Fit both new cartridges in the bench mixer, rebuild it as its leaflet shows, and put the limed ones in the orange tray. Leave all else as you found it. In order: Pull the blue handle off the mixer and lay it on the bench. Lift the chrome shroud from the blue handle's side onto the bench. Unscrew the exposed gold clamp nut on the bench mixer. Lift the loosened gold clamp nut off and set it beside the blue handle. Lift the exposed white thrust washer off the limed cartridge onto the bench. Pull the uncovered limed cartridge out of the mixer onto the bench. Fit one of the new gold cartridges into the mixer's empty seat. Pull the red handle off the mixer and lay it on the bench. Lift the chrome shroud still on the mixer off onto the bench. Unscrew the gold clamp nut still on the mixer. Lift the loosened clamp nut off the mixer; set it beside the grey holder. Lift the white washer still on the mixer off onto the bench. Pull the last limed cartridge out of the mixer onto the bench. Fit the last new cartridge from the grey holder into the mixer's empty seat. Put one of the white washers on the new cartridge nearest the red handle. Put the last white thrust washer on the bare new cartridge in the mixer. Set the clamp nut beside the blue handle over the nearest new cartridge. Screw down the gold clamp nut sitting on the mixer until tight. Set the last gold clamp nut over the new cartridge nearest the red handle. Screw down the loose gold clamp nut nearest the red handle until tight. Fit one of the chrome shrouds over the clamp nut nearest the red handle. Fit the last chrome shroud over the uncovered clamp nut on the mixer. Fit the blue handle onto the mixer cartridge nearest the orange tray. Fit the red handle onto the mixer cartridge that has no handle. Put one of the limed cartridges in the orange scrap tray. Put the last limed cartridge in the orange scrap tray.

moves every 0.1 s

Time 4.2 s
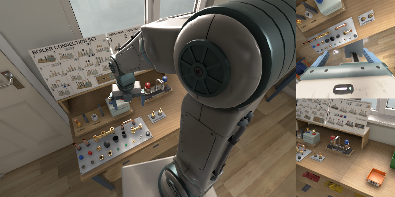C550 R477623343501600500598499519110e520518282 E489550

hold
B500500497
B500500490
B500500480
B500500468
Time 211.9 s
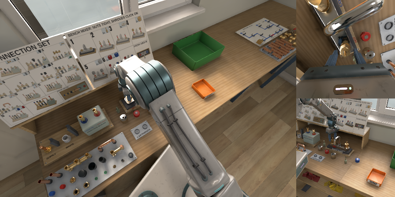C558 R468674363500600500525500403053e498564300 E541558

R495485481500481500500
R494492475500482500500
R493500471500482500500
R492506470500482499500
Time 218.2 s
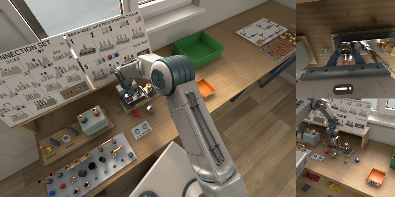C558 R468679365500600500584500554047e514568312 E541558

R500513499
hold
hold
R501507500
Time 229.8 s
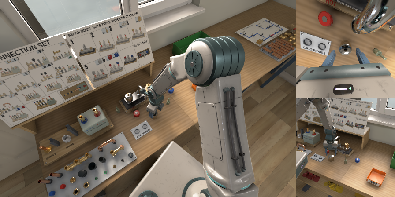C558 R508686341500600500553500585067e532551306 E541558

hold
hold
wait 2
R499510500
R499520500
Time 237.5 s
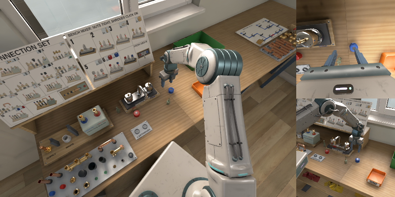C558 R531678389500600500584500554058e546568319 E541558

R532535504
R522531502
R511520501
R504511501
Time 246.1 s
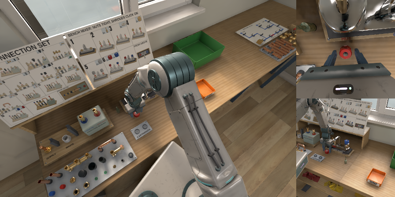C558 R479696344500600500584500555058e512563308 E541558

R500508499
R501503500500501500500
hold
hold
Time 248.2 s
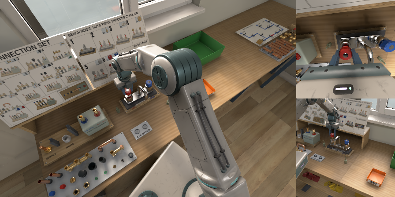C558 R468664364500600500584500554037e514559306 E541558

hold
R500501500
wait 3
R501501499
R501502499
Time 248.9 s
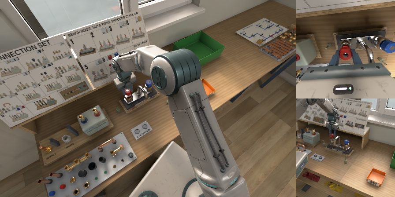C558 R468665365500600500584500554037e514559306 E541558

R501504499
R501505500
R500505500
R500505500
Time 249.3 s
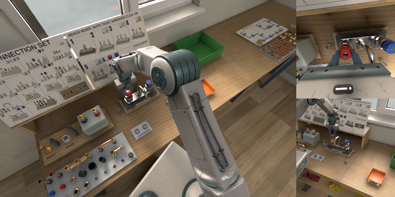C558 R468667365500600500584500554037e514560307 E541558

R500505500
R501505500
R501505500
R501505500
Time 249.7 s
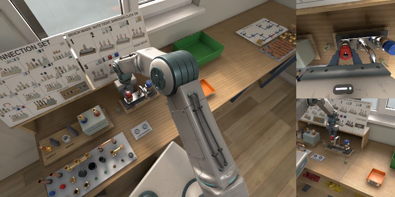C558 R468669365500600500584500554037e513561308 E541558

R500505500
R500504500
hold
hold
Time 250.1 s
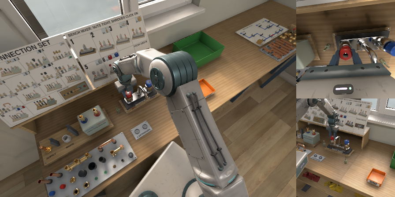C558 R468670365500600500584500554037e513562308 E541558

R501500500500499500521
R500497500
R499484499
R496471496
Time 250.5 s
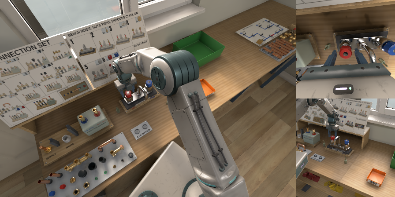C558 R468666364500600500584500555058e513561307 E541558

R488470489
R478480482500500500468
R469500476
R466517473
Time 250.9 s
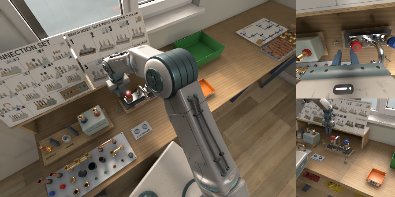C558 R458661357500600500584500555026e510556303 E541558

R470533475
R477540481
R486538488
R493530494
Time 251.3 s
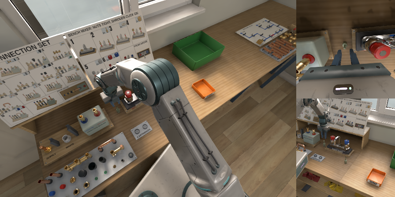C558 R450676350500600500584500555026e502564302 E541558

R498519498
R500510500
hold
R500500500
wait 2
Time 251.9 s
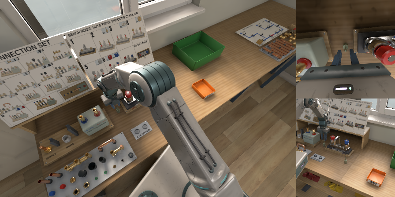C558 R449680350500600500584500555026e500567303 E541558

R501512499
R501522499
R501526499
R499519500
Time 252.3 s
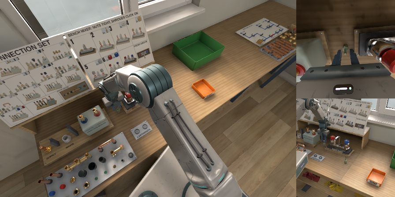C558 R449687349500600500584500555026e499571305 E541558

R500510499
R500503500
hold
hold
R500500500500500500474
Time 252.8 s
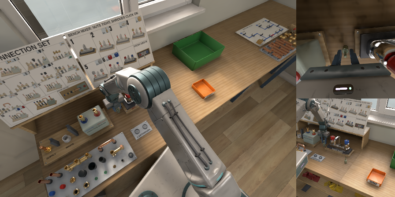C558 R449690350500600500584500555026e498573305 E541558

hold
hold
hold
R500493500500501500500
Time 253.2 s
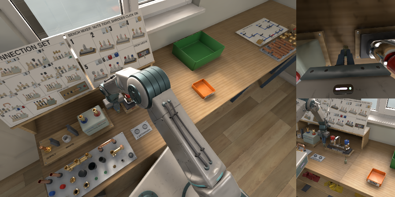C558 R449690350500600500584500555007e498573305 E541558

R500480500500502500500
R501464500500503501500
R503451500500504500500
R507445502500504500500
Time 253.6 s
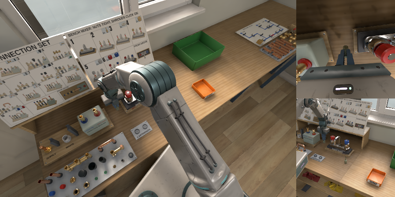C558 R450677350500600500586500551007e501565303 E541558

R512445503499503500500
R519449505499503500500
R526453507500504500500
R533459508500504500500
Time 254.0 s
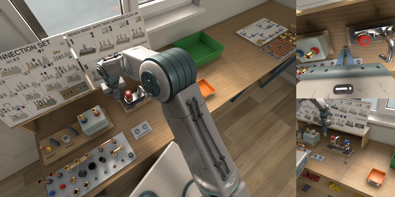C558 R457656351500600500588500547007e509552298 E541558

R538466509500504500500
R544473511500503500500
R549480513500503499500
R553486514500503499500
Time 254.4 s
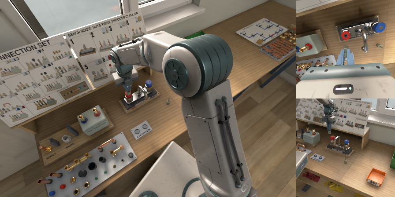C558 R474644356500600500591500542007e521543295 E541558

R555491514499504500500
R556496514500504500500
R556500515500504500500
R556504514500503499500
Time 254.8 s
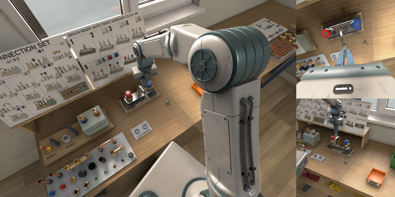C558 R497642361500600500593500538007e532539295 E541558

R556507515500503499500
R556509514500503500500
R555511514500504500500
R555513514500504500500
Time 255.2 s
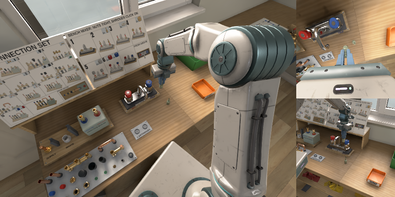C558 R520646367500600500594500533007e542540297 E541558

R554514514500504500500
R554515514501504500500
R554516514501503499500
R554518513500503499500
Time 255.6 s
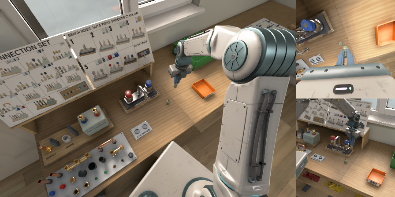C558 R542652373500600500596500528007e551544302 E541558

R553519513500503500500
R553520513500504500500
R552521513500504500500
R552521513500504500500
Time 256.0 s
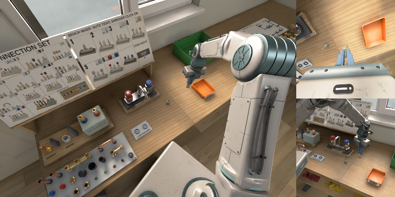C558 R563660378500600499597500523007e562551307 E541558

R552522513501503500500
R552523513501503499500
R550524513500503499500
R548523512500504500500
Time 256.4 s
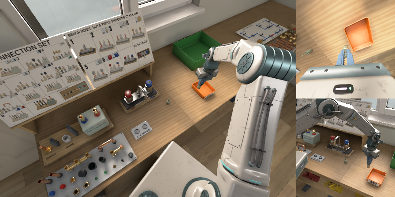C558 R582669383500600500598500519007e572562312 E541558

R545522511500504500500
R536517508501504500500
R522511506501503500500
R511505503
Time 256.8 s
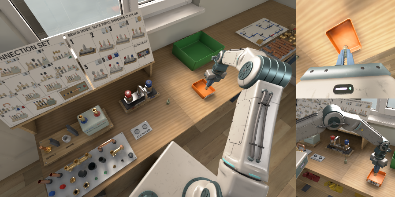C558 R599677387499600500599501514007e580573315 E541558

R504501501500501499500
hold
hold
hold
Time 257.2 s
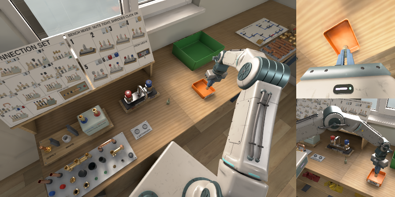C558 R600678388500600500599500513007e580574315 E541558

R499511500
R499521500
R499525500
R500520500
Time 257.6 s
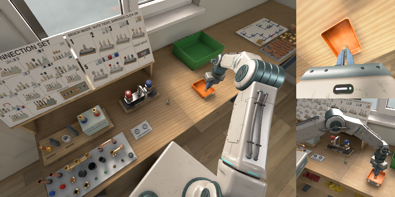C558 R600684388500600500599500513007e581578317 E541558

R500515499
R500510500
hold
R500501500
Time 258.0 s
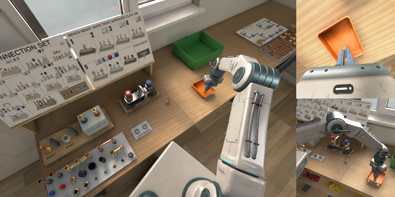C558 R600689388500600500599500513007e581581318 E541558

hold
hold
R500500500500500500519
hold
hold
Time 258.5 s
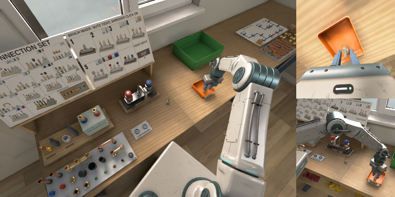C558 R600689388500600500599500513026e581581318 E541558

hold
R500491500500499500500
R500475500500496500500
R494465498500494500500
R484466493500493500500
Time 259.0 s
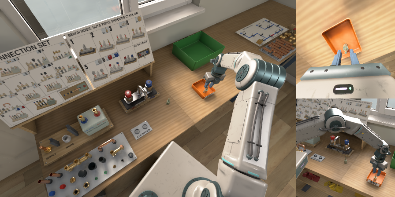C558 R599681387500600500599500517026e580575316 E541558

R470474489500493500500
R457483486500493500500
R449492483500493501500
R446498481499493501500
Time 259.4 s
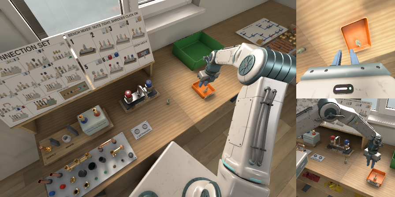C558 R586673383500600500597500526026e573563312 E541558

R447502481499493500500
R446504481500493500500
R446506482500493500500
R447507481500493500500
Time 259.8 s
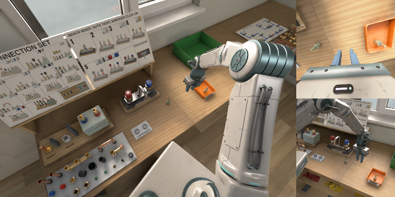C558 R562675374500600500593500537026e563556311 E541558

R447509482500493500500
R447510481500493500500
R452510483499493500500
R460508486499493501500
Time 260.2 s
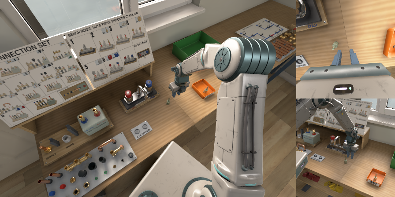C558 R540678367501600500589499546026e551554310 E541558

R472506490500493501500
R484503494500493500500
R493501497500495500500
hold
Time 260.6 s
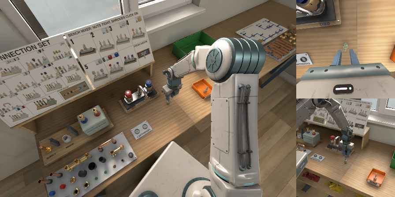C558 R532680364500600500584500554026e547554311 E541558

hold
R500500500
hold
R500506500
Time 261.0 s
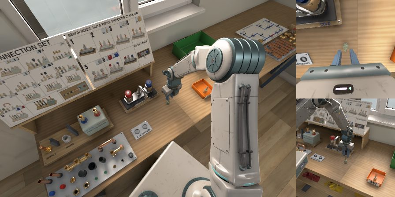C558 R532680364500600500584500554026e547554311 E541558

R501517500
R501524500
R500523500
R500515500
